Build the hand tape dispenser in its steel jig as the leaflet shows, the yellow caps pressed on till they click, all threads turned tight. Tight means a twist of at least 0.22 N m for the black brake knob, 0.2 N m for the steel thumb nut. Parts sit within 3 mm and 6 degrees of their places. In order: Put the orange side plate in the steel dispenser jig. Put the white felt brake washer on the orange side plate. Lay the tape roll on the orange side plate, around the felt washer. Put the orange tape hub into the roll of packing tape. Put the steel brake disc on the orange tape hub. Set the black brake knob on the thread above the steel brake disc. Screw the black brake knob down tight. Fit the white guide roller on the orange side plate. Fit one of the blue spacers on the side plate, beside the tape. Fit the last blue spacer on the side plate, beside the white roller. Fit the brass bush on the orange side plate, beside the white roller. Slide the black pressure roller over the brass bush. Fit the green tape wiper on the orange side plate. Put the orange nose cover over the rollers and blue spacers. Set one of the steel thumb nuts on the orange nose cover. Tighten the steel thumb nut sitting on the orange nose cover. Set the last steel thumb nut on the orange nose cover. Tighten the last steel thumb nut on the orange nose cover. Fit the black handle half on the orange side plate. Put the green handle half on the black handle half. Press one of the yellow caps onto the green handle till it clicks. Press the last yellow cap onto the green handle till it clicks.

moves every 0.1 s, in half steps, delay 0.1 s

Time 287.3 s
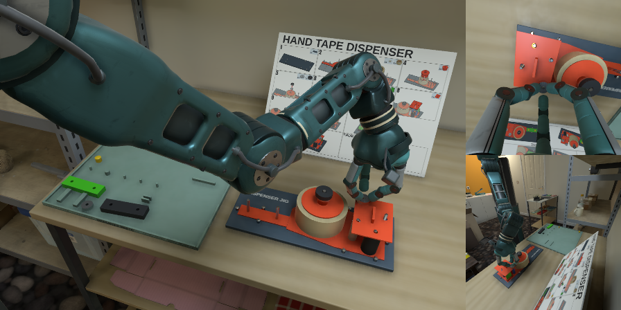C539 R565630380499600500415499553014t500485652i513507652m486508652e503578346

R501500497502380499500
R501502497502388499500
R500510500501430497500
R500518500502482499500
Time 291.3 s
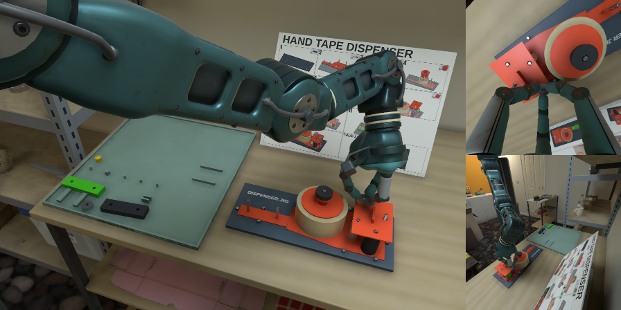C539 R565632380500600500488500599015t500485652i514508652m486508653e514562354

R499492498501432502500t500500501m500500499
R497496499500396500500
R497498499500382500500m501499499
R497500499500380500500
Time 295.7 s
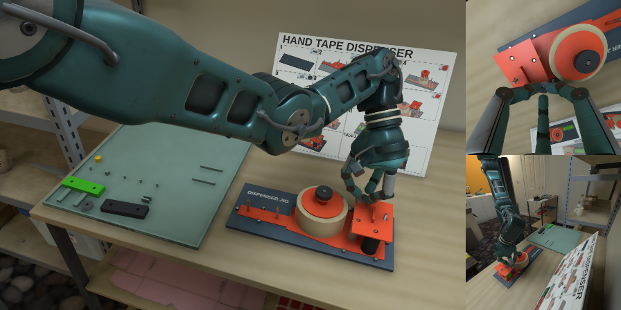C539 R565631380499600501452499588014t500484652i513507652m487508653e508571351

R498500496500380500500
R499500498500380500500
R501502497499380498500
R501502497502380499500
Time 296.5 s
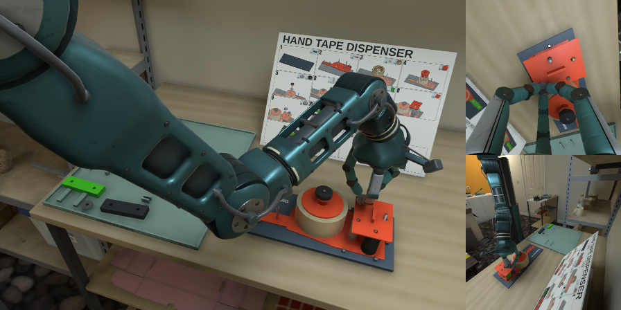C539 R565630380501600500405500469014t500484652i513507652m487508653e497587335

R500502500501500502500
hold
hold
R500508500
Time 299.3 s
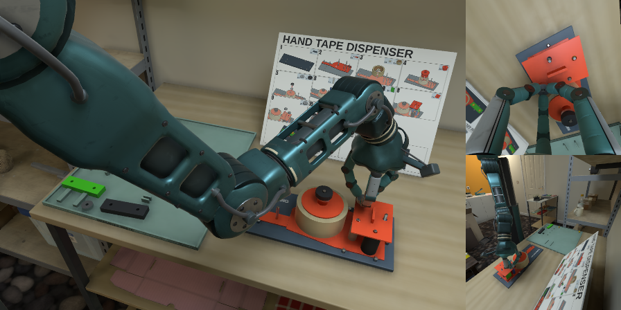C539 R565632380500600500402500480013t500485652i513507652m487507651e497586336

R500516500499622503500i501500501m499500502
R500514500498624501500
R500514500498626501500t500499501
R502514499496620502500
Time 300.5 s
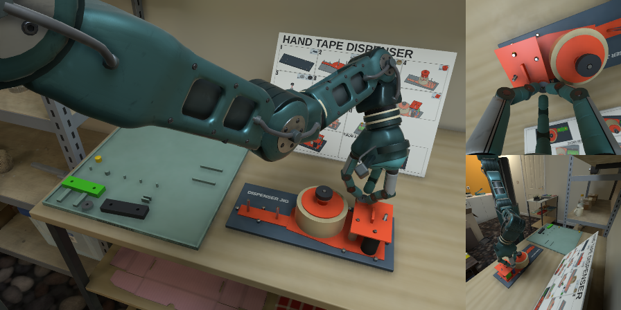C539 R565631380499600501443499582013t500484653i512507652m486508653e507573350

R498500496499380498500
R499502498500380500500
R500502500500378500500
R502500499502380499500
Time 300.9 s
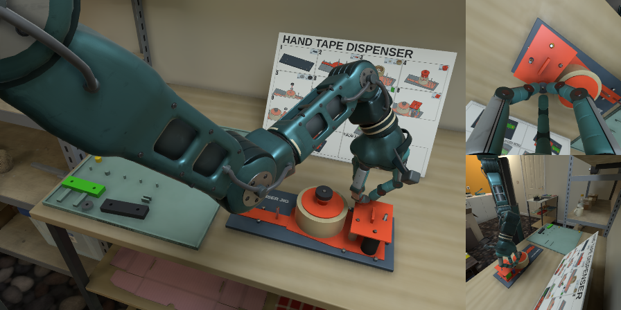C539 R565631380499600500402499519014t500484652i513507653m486508653e500582342

R501508497502414499500t500501500
R501522497
R499524498501526502500
R499516498501580502500
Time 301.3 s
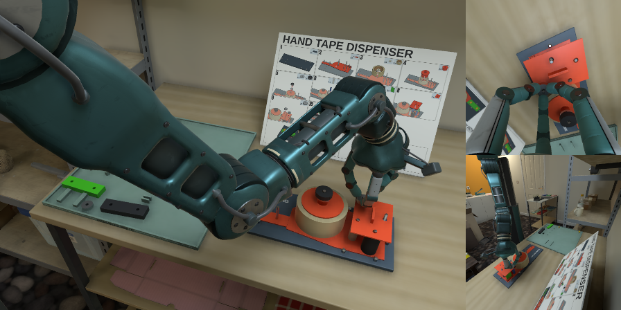C539 R565632380500600500404500472014t500485652i513507652m486508653e497587335

R498514501498608501500m501500500
R501514502498616501500
R502504499498586501500
R498490496498540501500t500500501i498499499
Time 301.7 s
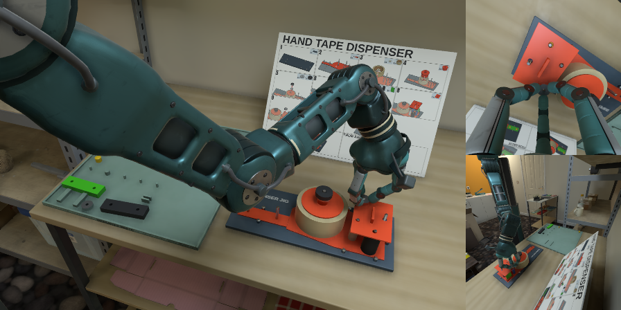C539 R565633380500600501410500543016t500485652i515509653m486508653e500582342

R497486499498512501500m502499499
hold
hold
hold
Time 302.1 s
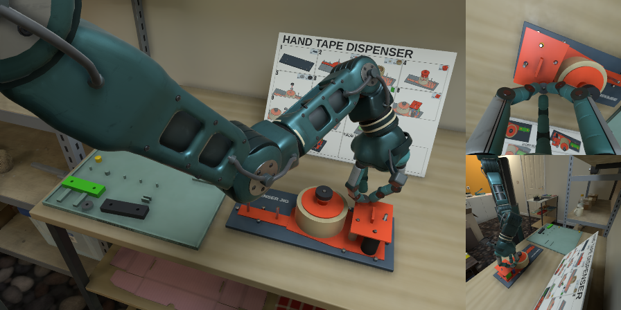C539 R565631380500600500414500551014t500485653i513508652m487508652e502580345

Rt500499499m499500500
Rt500497499i503501500m497502500
Rt500497500
hold
R500498500500498500500
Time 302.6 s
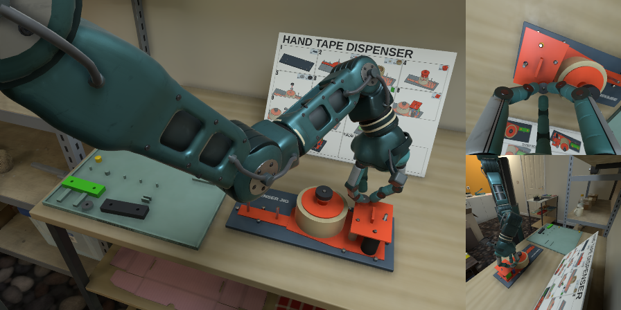C539 R565631380500600500414500551018t500483652i515509652m485509652e502580345

R500498500500470500500
R500500500500430500500
R501506497500434500500
R501510497
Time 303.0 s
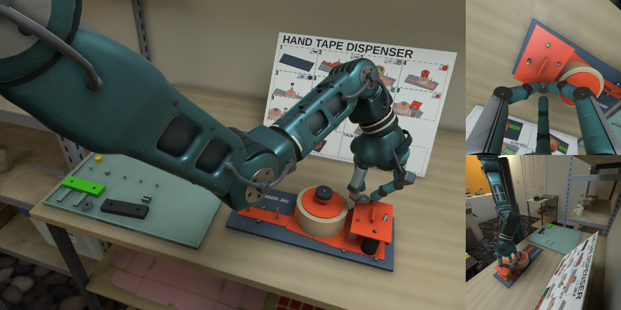C539 R565631380499600500403499522020t500482653i516509652m484509652e499583341

R500512500502494499500
R501512502
R501508502
hold
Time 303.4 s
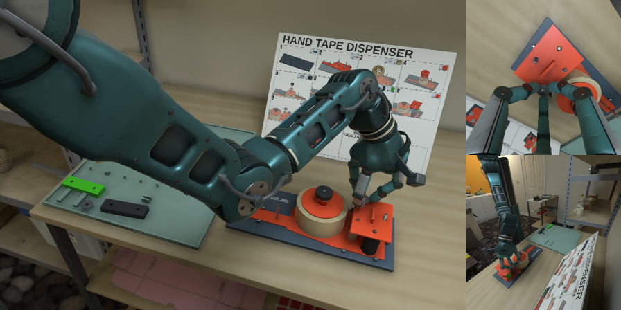C539 R565633380500600500401500516020t500482653i516509653m484509652e498584340

R499502498
hold
Rt500502499i498499499m501499500
Rt500507497i493496496m507496496
Rm507496497
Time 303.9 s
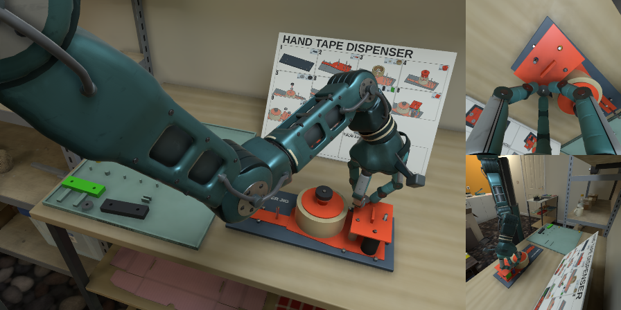C539 R565633380500600500401500516019t500483652i515509652m484509652e498584340

R500502500500502500500
R500502500500506500500t500505498i495497498
R500502500498510501500
R500502500498514501500
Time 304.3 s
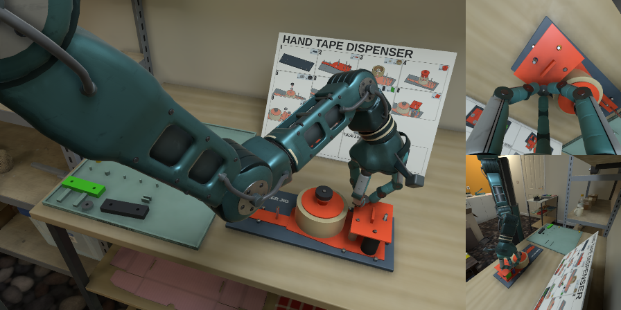C539 R565633380500600500402500519017t500483652i514508651m485509652e498584340

R500502500500516500500
R499502498500518500500
R499502498500520500500
R499502498500520500500
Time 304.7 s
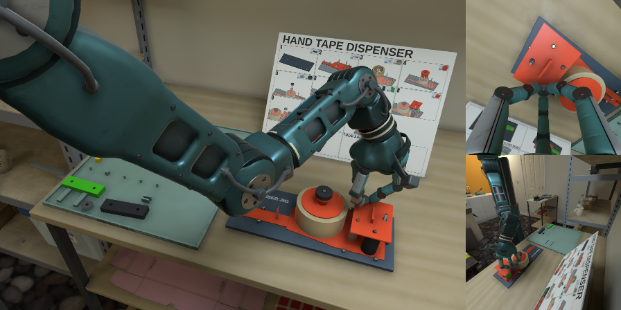C539 R565633380500600500405500530016t500484652i514508651m486508651e499583341

R500504500500522500500
R500504500498522501500
R500504500498524501500
R500506500500526500500t500503499i495497498m505497498
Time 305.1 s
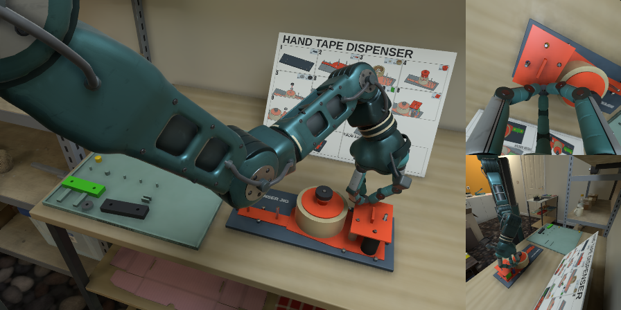C539 R565633380500600500410500545013t500486651i513507651m487508651e501581343

R500506500500526500500t500504498i494497497m506497497
R500506500500526500500i493496497m507496497
R500506500498528501500t500504498i492495496m508496496
R500506500498528501500i491495496m509495496
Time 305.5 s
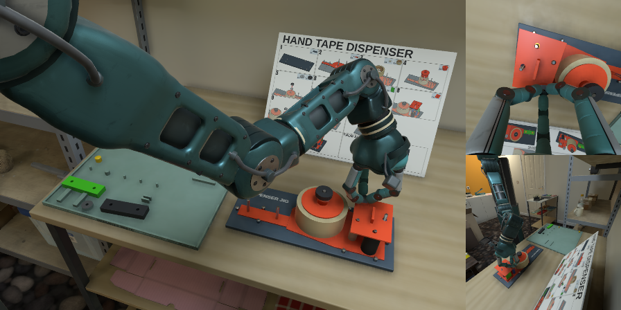C539 R565632380500600500420500560010t500488650i512507650m487507651e502579346

R503506501500530500500t500505498i491495495m510494495
R502506499500532500500t500506497i490494494m511494494
R502506499500532500500t500507497i489493494m512493494
R504506498498532501500t500508496i488493493m513493493
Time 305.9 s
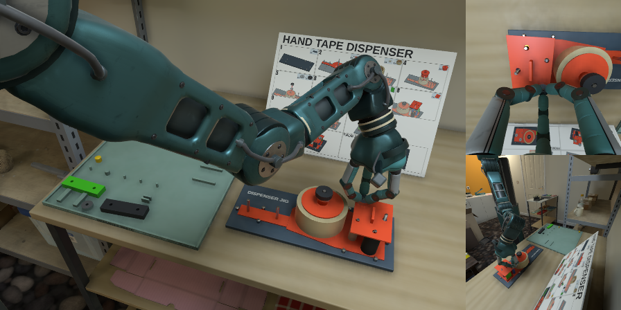C539 R565632380500600500435500576010t500488650i512507650m488507651e505575348

R504506498498532501500t500509496i487492492m514492492
R503506496500534500500t500510495i486492491m515492491
R501506497500536500500i485491490m515491490
R501506497501536502500t500511494i484490490m516490490
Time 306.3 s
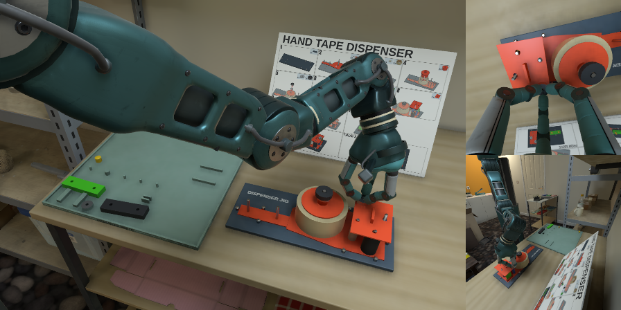C539 R565632380501600500454500589010t500488650i512507651m488507651e508571351

R501506497501536502500t500512494i483490489m517490489
R501506497498536501500t500513493i482489488m518489488
R501506497498530501500t500514492i481489487m519489487
R501508497500522500500i480488486m520488486
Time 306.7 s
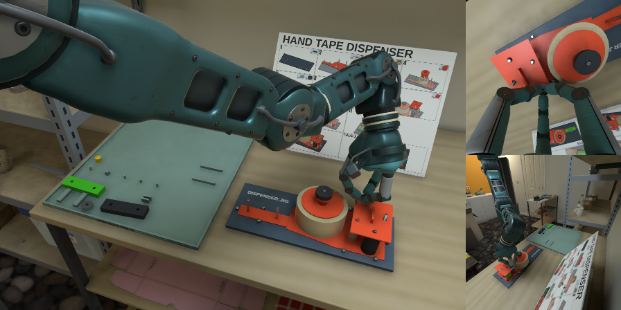C539 R565632380500600500477500597010t500488650i512507651m488507651e512565354

R501508497500516500500t500515491i479488485m521488485
R501508497500514500500t500516491i478487485m522487485
R501508497501514502500t500517490i477487483m523487483
R501508497501516502500i476486483m524486483
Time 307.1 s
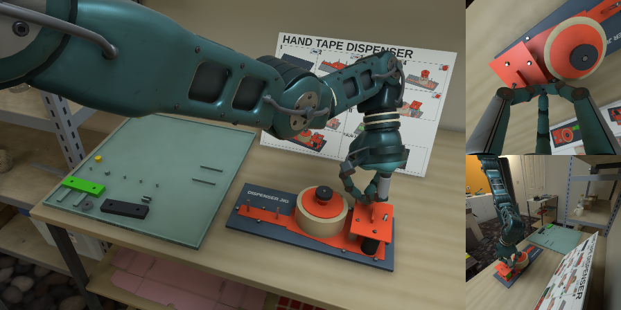C539 R565632380500600500486500599010t500488650i512507651m488507651e514562355

Rt500518489i475486482m525486482
R499508498498506501500t500519489i474485481m525485481
Rt500520488i473485480m526485480
Rt500521487i473484479m527485479
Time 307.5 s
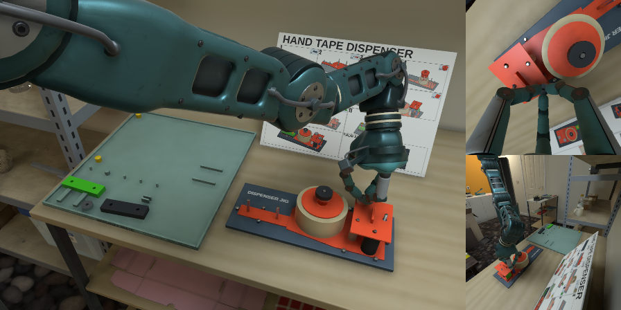C539 R565632380500600500492500600010t500488650i512507651m488507651e516559356

R503502501500500500500i472484477m528484478
Rt500522486i471483477m528484477
Rt500523485i470483475m529483476
Rm530483475
Rt500524484i469482474m531482474
R501500502500500500500
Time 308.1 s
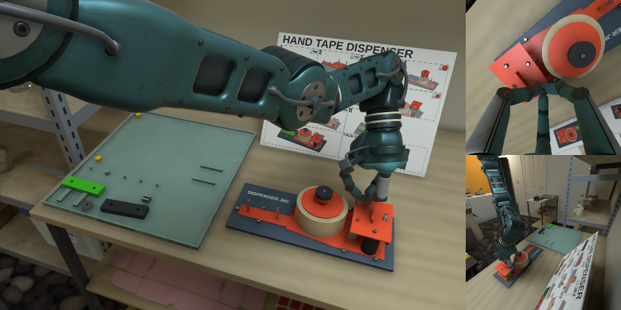C539 R565632380500600500491500600010t500488650i512507651m488507651e516559356

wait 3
Rt500523485i470483475m530483476
Rt500514492i480488486m520488486
Rt500501499i495497497m505497497
Rt500494502i504502502m496502502
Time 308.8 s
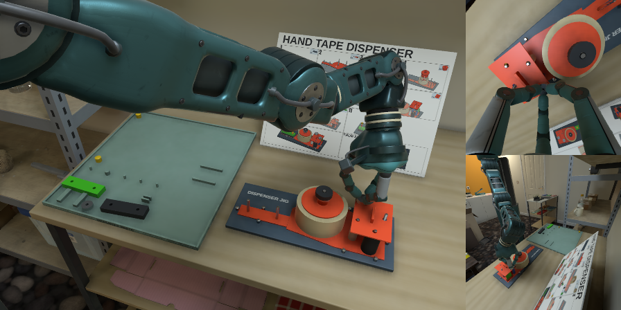C539 R565632380500600500490500600010t500488650i512507651m488507651e516559356

Rt500493502m495503502
Rt500492502i505503502
R499502498t500495502i503502501m497501501
Rt500498501i501501500
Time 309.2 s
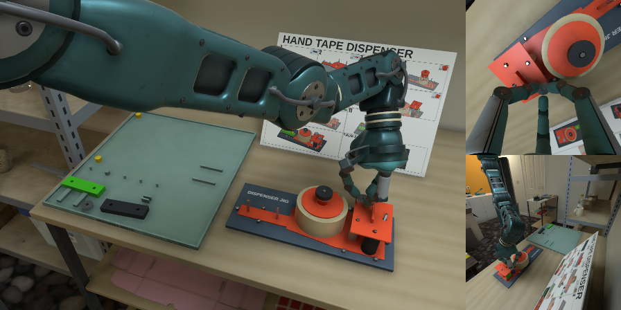C539 R565632381500600500491500600019t500482652i515509652m484509652e516559356

Rt500501500
hold
Rt500500499i502501500m498501500
R499490498500502500500t500495500i505503500m495503500
R496480500
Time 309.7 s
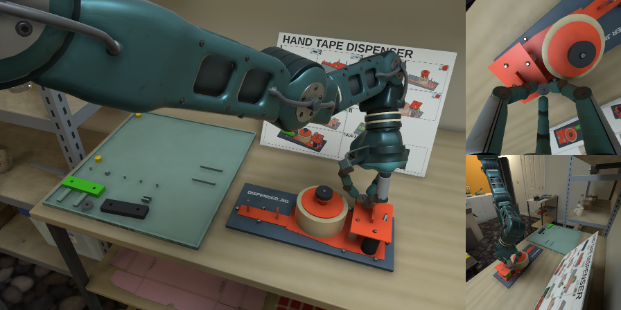C539 R565632380500600500491500600022t500481652i516510652m483510653e516559356

R481474516497490504500
R460472536495474507500
R437480557495460507500
R419494569498448505500
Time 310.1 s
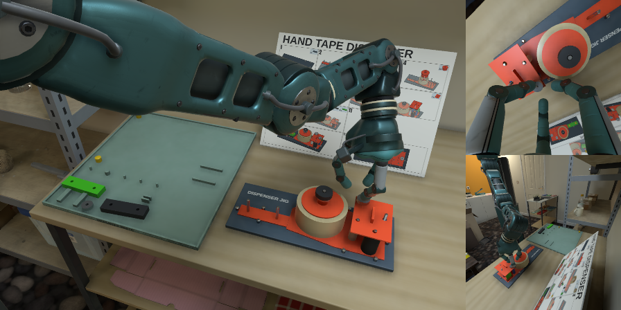C539 R561627384497600498483501599032t500476653i521512652m479512653e512561357

R404500572503440501500
R396500569506438495500
R389500564506436495500
R387500556505436497500
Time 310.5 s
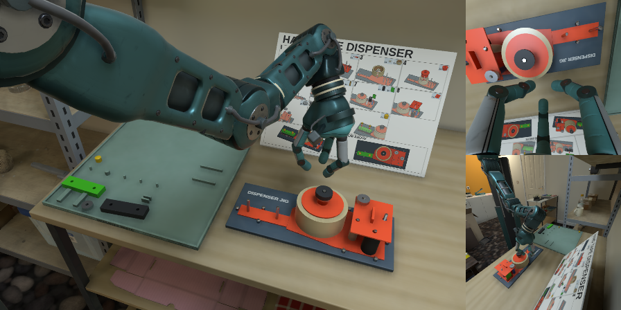C539 R542626399498600498444501583032t500476653i521512652m479512653e496572360

R384502551504434500500
R384502546503434501500
R381500539500434500500
R379500531500434500500
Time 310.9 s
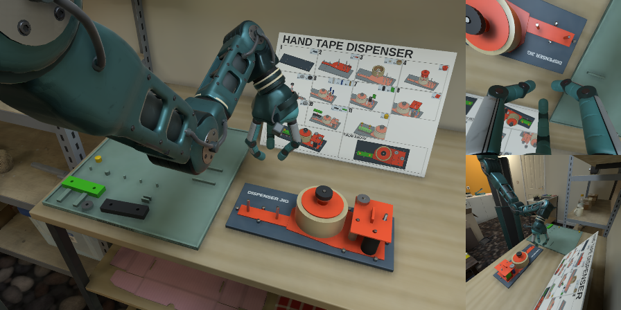C539 R517626410500600500412500547032t500476653i521512652m479512653e479581358

R375500524501432502500
R375500515501432502500
R373500507501430502500
R374500500501430502500
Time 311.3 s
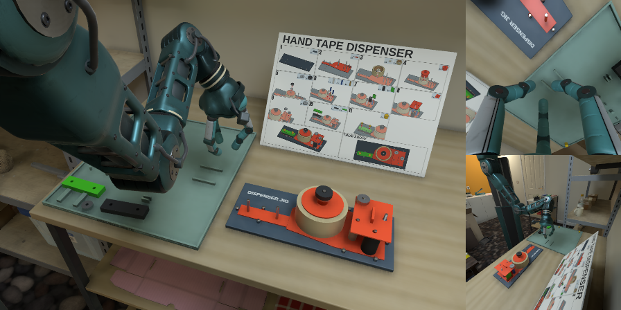C539 R491626416500600500400500499032t500476653i521512652m479512653e466587352

R376500492501430502500
R375502486501428502500
R378500478501428502500
R381500470498428501500
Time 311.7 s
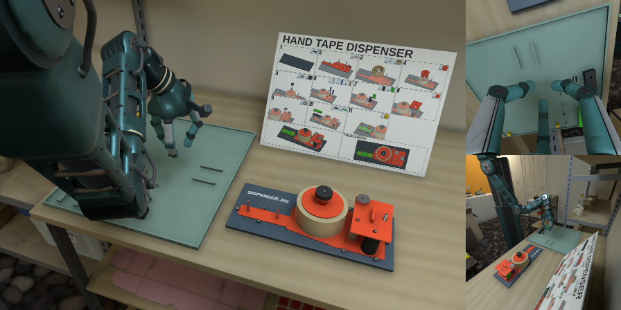C539 R464626414500600500414500448032t500476653i521512652m479512653e456592344

R383500461498428501500
R388500457501428502500
R393500450501426502500
R398502442499428503500
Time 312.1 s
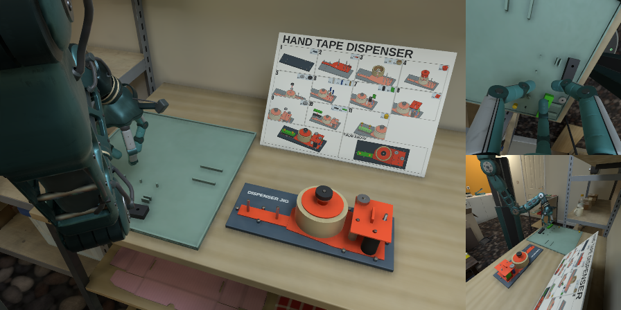C539 R438626407501600500453501412032t500476653i521512652m479512653e451595334

R412518444499436503500
R431540450499446503500
R456556467499464503500
R477562482499482503500
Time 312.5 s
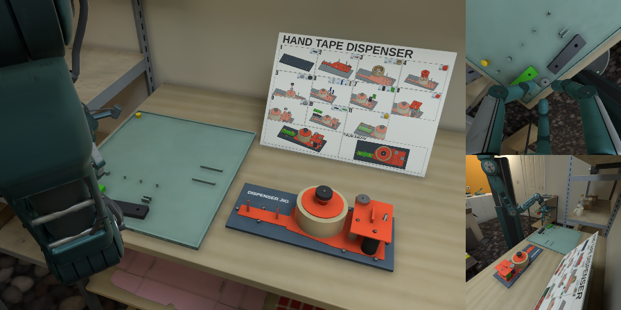C539 R420630395501600501500501400032t500476653i521512652m479512653e451597325

R492554493498494501500
R499542498
R500526500
R501512502
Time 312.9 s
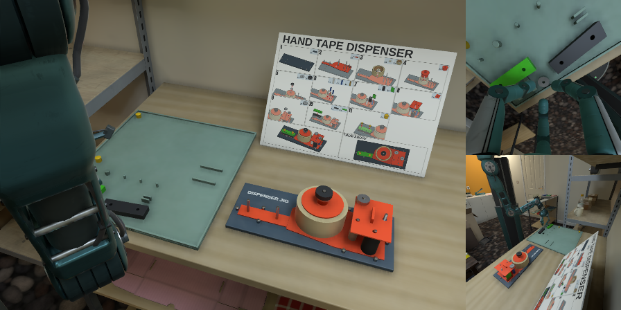C539 R416641393500600500508500400032t500476653i521512652m479512653e452598321

R501504502
R500502500
hold
hold
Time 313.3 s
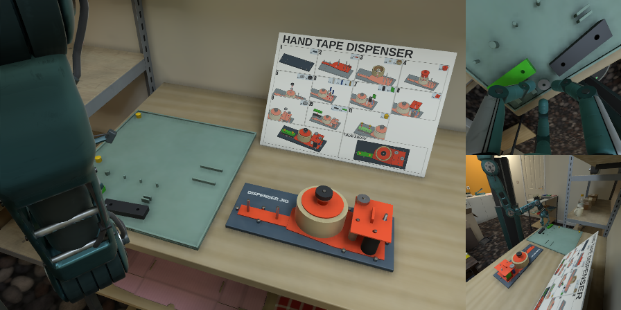C539 R416643393500600500508500400032t500476653i521512652m479512653e453598321

hold
R502502499500506500500t500502499i498499499m502499499
R502506499500512500500t500506498i493496497m507496497
R499516498500512500500t500502499i497499499m503498499
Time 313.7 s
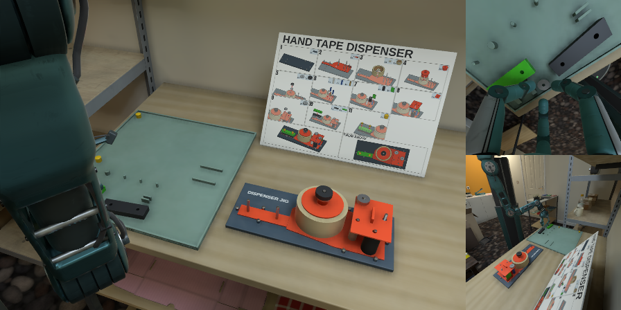C539 R417644393500600500504500400028t500478652i519511652m481511652e452598321

R499526498500508500500t500505498i493496497m507496497
R499524498t500498501i503502502m497502502
R499516498500502500500m497502502
R500508500
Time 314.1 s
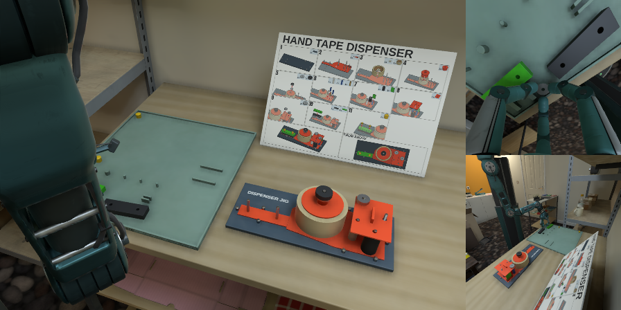C539 R416648392500600500500500400025t500479652i518510652m482510652e452598320

hold
hold
Rt500502500i497499500m502499500
Rt500504500i496497500m504498500
Rt500504500
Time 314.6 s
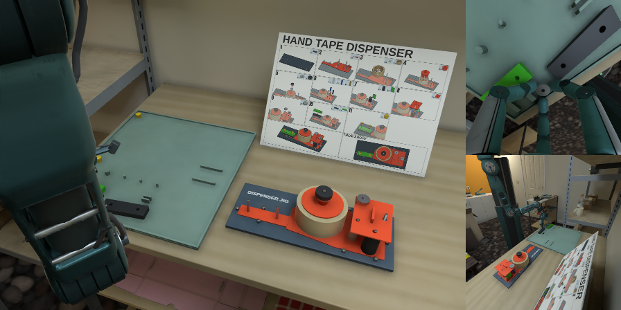C539 R416649392500600500499500400026t500479652i519511653m481511652e453598320

Rt500504500i495497500m504498500
Rt500499500i499500500m504498500
Rt500499500m504497500
Rt500505498i493496497m505497497
Rt500510496i488493494m510494494
R500500500t500506498i492495496m506496496
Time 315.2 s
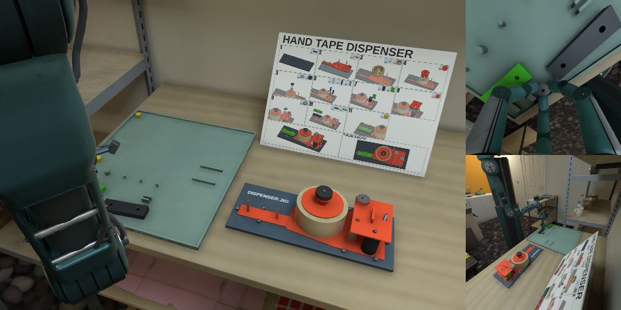C539 R416649392500600500499500400020t500481652i516509653m486508653e453598320

R500490500
R500482500
R500480500t500502499i495497498m504498498
R500482500t500503499i495497498m505497498
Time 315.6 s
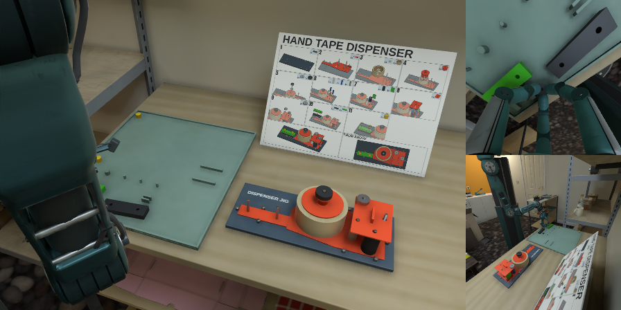C539 R417647392500600500499500400010t500486651i511507651m489506650e452598320

R500488500t500504498i493496497m506497497
Rt500505498i492496496m507496497
Ri492495495m507496495
Rm507496496
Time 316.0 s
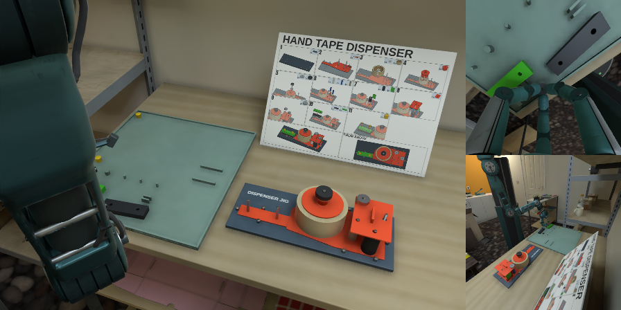C539 R417644392500600500499500400010t500486651i511506651m489506651e452598321

hold
R500494500
R504490503
R511490508
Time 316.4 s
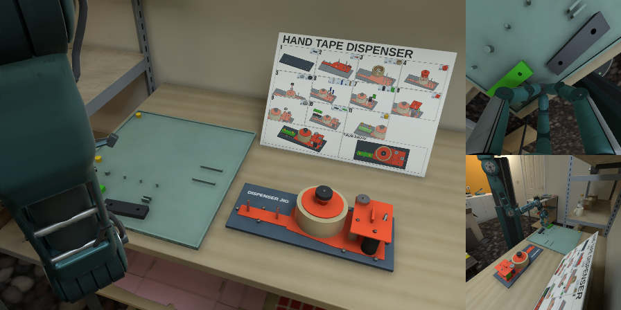C539 R417644392500600500499500400010t500486651i511506651m489506650e452598321

R520492512
R527496518
R533498521
R537500524
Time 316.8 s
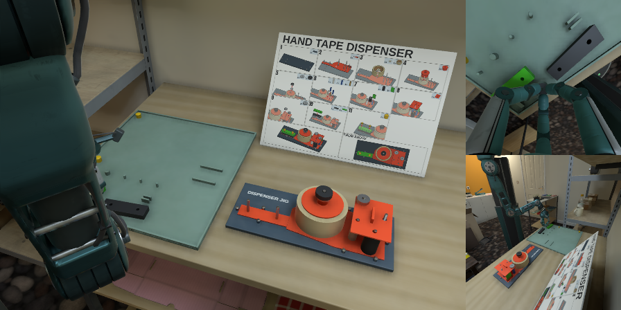C539 R421642395500600500499500400010t500486651i511506651m489506650e453598322

R539500523
R537500524
R537500524
R536500522
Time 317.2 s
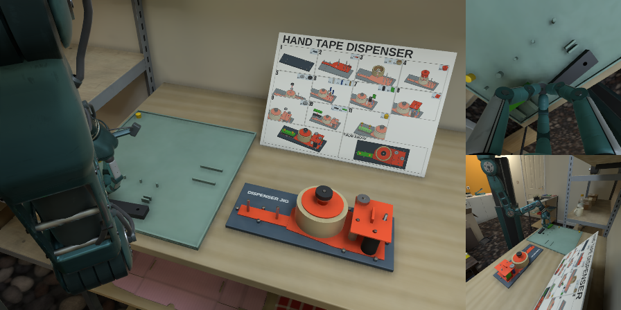C539 R428642400500600500499500400010t500486651i511506651m489506650e454598323

R533500521
R526508516
R517516511
R507520505
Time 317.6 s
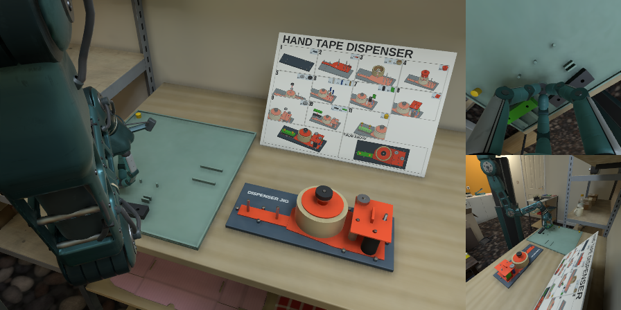C539 R435643404500600500499500400010t500486651i511506651m489506650e455598325

R503518501
R500516500
R500510500
R500504500
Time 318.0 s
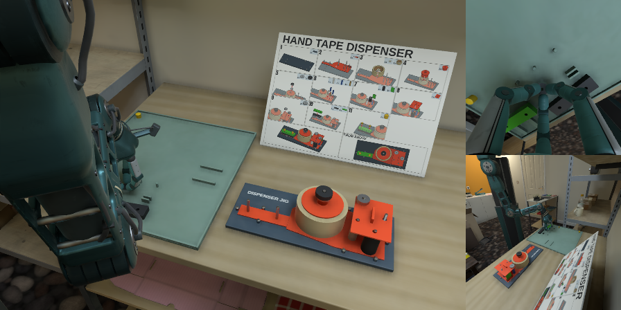C539 R436647405500600500499500400010t500486651i511506651m489506650e455598325

hold
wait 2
Rt500504498i493496496m506497497
Rt500498499i500500498m499500499
Rt500492501i508504501m492505501
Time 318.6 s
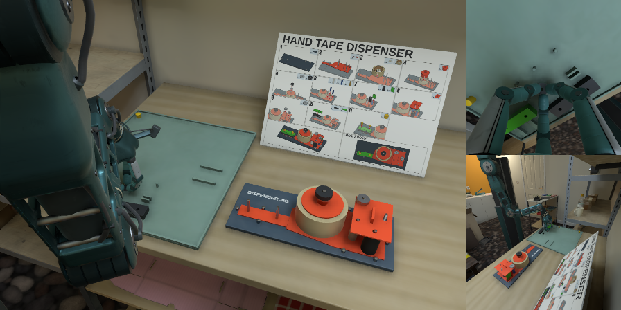C539 R436647405500600500499500400010t500486651i511506651m489506651e455598325

Rt500490502i510506502m489506502
hold
Rt500496501
hold
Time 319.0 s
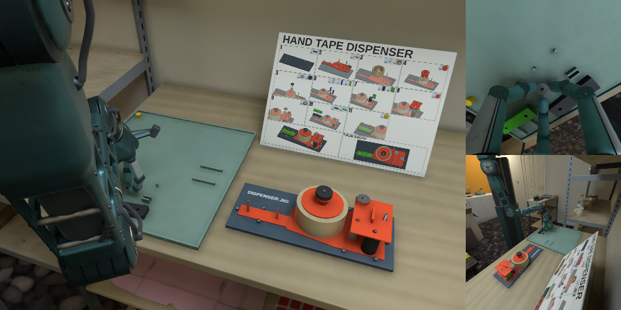C539 R436647405500600500499500400029t500477652i519511652m480511652e456598325

hold
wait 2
R498506501
R499510503
R499512503
